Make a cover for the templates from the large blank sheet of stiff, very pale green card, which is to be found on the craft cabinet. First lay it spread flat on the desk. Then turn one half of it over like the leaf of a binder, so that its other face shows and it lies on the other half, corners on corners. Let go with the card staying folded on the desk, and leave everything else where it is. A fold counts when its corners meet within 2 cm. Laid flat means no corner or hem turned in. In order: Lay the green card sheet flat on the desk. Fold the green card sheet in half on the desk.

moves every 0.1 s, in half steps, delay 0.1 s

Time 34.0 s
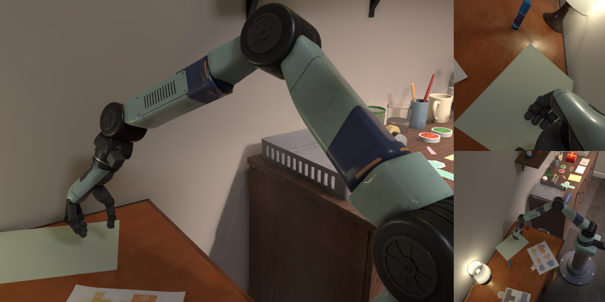C519 R430618466513599503404514478043t515518624i521576626m504576625r487576622l472578610e522519435

R506542503495502523500
R504534500
R504526500497500510500
R504518502
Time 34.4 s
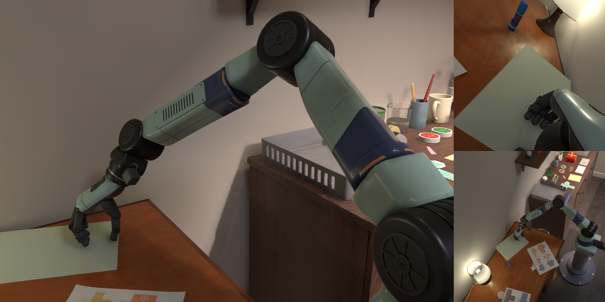C519 R430625466502600500402502479043t515518624i521576626m504576625r487576622l472578610e529522441

R509512505500498504500
R521508510500492500500
R534508514500488500500
R546508519500482498500t500499500
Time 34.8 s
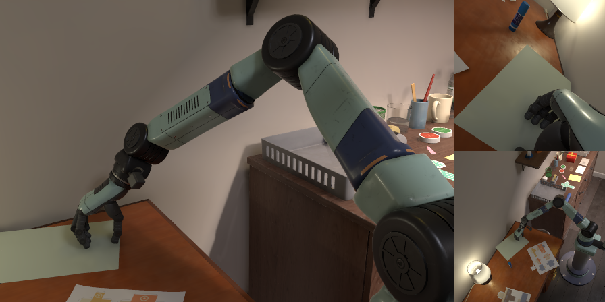C519 R431626467499600500403500477043t515519624i521577625m504576625r487576622l472578610e531524443

R557508522500480498500
R561508525500476498500t500498500m499500500
R565508527500476498500i500499500
R567508526500474498500i500498500
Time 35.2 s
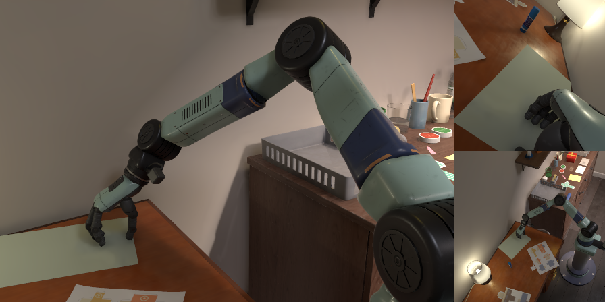C519 R439626470499600500406499467043t515519624i521577625m504576625r487576622l472578610e537525446

R567508526500476498500t500497501
R567508526500474498500
R568508528500476498500r500501500
R566508529501476494500t500496500
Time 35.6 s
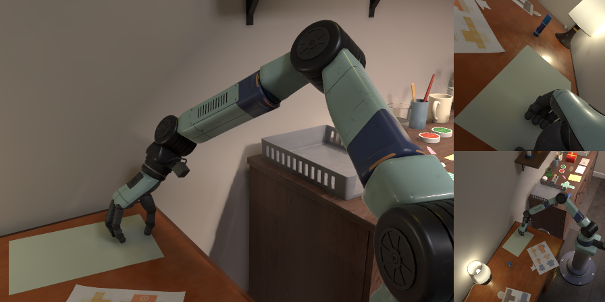C519 R449626474499600500411500455043t515519624i521577626m503576625r487576622l472578610e544527449

R564506529505480489500t500494500i500501500m501502500r500503500l500503500
R560504529508486485500t500493500
R560502531510490483500t500493500i500504500m501506500r500505500l500506500
R558504532508494485500t500497500i500503500m500506500r500504500
